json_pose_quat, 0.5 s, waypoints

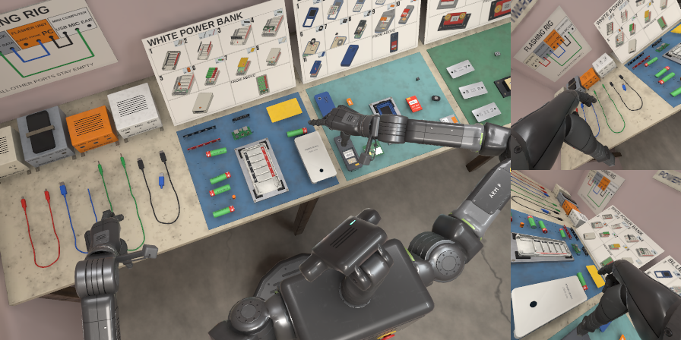R 484 -159 100, 20 17 -97, 74 62 26, 72, tips 15 -12 123, 16 106 124, 6 44 74, -10 41 66, -21 39 60. L 340 451 246, 0 0 -100, -100 0 0, 96, tips 15 12 123, 24 -105 124, 6 -106 125, -10 -40 66, -21 -39 60. Base. Camera 55 209 1279, 32 -10 -94, -34 -94 -1
{"right": {"position": [0.484, -0.159, 0.100], "rotation": [0.054, 0.418, 0.899, 0.118], "gripper": 0.072, "thumb": [0.015, -0.012, 0.123], "index": [0.016, 0.106, 0.124], "middle": [0.006, 0.044, 0.074], "ring": [-0.010, 0.041, 0.066], "little": [-0.021, 0.039, 0.060]}, "left": {"position": [0.340, 0.451, 0.246], "rotation": [0.001, 0.707, -0.707, 0.000], "gripper": 0.096, "thumb": [0.015, 0.012, 0.123], "index": [0.024, -0.105, 0.124], "middle": [0.006, -0.106, 0.125], "ring": [-0.010, -0.040, 0.066], "little": [-0.021, -0.039, 0.060]}, "base": [0.000, 0.000, 0.000]}

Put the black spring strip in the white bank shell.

{"right": {"gripper": 0.071, "little": [-0.021, 0.038, 0.060]}, "left": {"position": [0.431, 0.420, 0.176], "rotation": [0.109, 0.720, -0.678, 0.099], "index": [0.023, -0.106, 0.124], "little": [-0.020, -0.038, 0.061]}}
